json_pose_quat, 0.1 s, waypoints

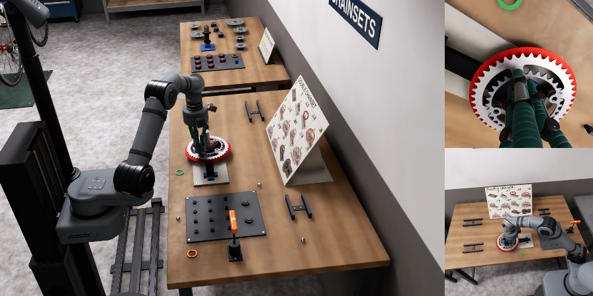R 419 376 61, 0 0 -100, -97 23 0, 12. Base. Camera 449 -1100 1070, 4 82 -57, 100 -8 -5
{"arm": {"position": [0.419, 0.376, 0.061], "rotation": [0.003, -0.621, 0.784, 0.001], "gripper": 0.012}, "base": [0.000, 0.000, 0.000]}

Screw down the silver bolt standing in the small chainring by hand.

{"arm": {"rotation": [0.002, -0.506, 0.863, 0.005], "gripper": 0.019}}
